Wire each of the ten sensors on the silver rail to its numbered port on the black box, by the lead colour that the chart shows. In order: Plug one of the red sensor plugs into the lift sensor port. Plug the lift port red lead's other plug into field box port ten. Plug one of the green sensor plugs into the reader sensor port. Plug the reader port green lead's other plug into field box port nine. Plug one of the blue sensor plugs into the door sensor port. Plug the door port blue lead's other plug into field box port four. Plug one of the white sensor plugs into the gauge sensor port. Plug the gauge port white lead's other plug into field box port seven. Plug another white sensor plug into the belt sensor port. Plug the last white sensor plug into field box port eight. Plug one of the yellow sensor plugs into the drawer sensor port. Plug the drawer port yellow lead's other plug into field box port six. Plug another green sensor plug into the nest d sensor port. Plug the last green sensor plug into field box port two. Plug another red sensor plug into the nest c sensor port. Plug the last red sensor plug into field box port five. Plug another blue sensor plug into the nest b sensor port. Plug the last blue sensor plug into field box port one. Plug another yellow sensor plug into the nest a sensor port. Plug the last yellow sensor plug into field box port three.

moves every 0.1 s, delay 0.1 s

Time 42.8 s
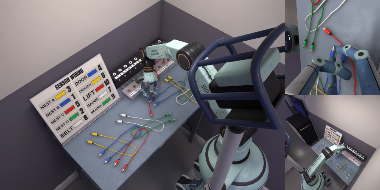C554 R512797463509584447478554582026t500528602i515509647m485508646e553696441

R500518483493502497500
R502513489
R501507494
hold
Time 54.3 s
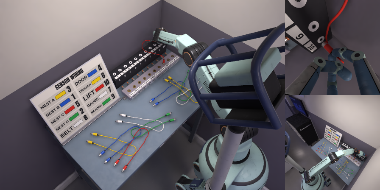C554 R528782575506562578503422562013t500528601i506504643m492503643e562709456

R499504499
R500504500501500500500
R500505499
R500506499
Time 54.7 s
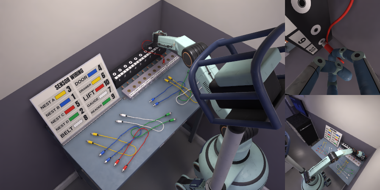C554 R528783575507558581502419558013t500528601i506504643m492503643e561709455

R500508499t500500501
R500509499i486496491
R500510499m516495490
R500510500i486494491
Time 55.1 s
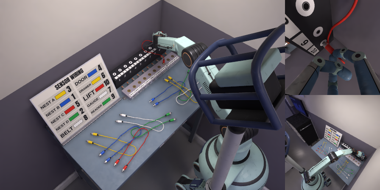C554 R528784574506558581503419558015t500528602i506507643m492506643e561709455

R500512500t500500499m515493490
R500513500
R500514500
R500512500
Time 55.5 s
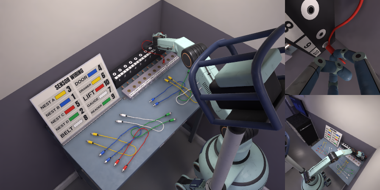C554 R528786574506558581503418558017t500528601i505508643m492507644e561710455

R500514500
R500516500
R501517500
hold
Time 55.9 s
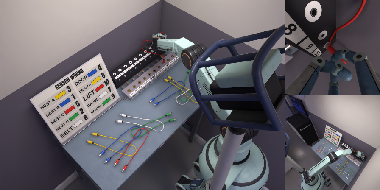C554 R528787573506557582503418557021t500528601i505512644m491511644e560710455

hold
hold
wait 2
R501514502
R501511503
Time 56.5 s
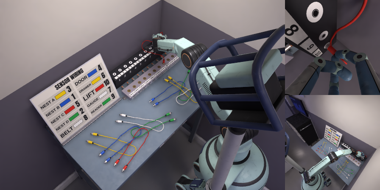C554 R528787573506557582502418557022t500528601i505513644m491512644e560710455

R501507503
R501502504
R501497504
R501497502
